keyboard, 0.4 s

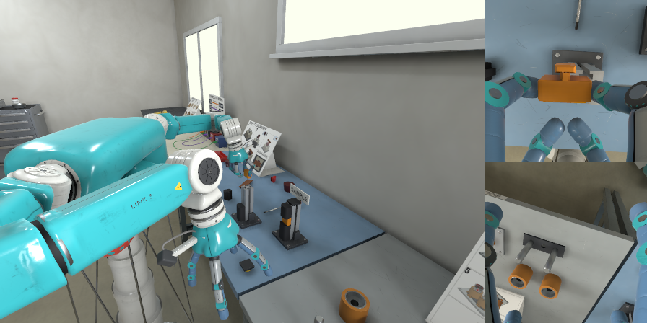R -26 361 337, 24 97 -5, 8 3 100, 126, tips 0 -73 123, 72 0 123, 0 72 123, -72 0 123. L -2 431 934, 21 97 12, 94 -16 -29, 29, tips 0 30 122, 33 0 123, 0 -12 116, -11 0 116. Base. Camera 1450, 0 37 93, 100 0 0

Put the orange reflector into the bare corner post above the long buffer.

L> a21 f18 s34 e1 x15
